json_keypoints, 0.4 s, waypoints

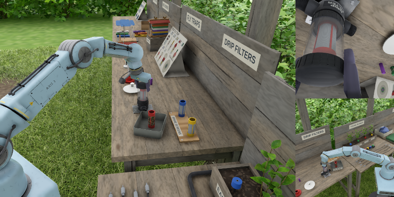R 788 34 134, 21 0 -98, -2 100 -1, 56. Camera -60 -641 669, 71 51 -49, 59 -81 1
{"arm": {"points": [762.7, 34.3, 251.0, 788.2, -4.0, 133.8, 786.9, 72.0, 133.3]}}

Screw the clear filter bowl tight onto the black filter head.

{"arm": {"points": [770.9, 38.1, 250.7, 788.7, -0.3, 133.5, 803.4, 64.7, 133.4]}}
